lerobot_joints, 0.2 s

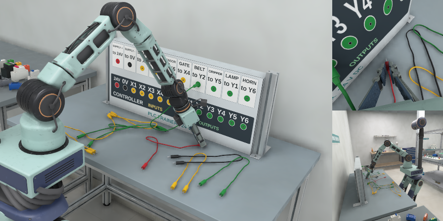R joints 12 47 -12 101 -20 4 41, 604 -272 24, 39 -32 -87, -63 -78 0, 11. Torso joints 347. Base. Camera -715 -863 796, 79 46 -41, 52 -85 6
{"j1.pos": 12.3, "j2.pos": 47.3, "j3.pos": -12.0, "j4.pos": 101.2, "j5.pos": -20.2, "j6.pos": 4.1, "j7.pos": 40.6, "grip.pos": 8, "t1.pos": 346.5, "forward.pos": 0.0, "left.pos": 0.0, "turn_left.pos": 0.0}

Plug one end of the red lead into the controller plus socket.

{"j1.pos": 12.8, "j2.pos": 45.0, "j3.pos": -11.4, "j4.pos": 102.2, "j5.pos": -20.3, "j6.pos": 5.4, "j7.pos": 40.0, "grip.pos": 0, "t1.pos": 346.5, "forward.pos": 0.2, "left.pos": 0.0, "turn_left.pos": 0.0}
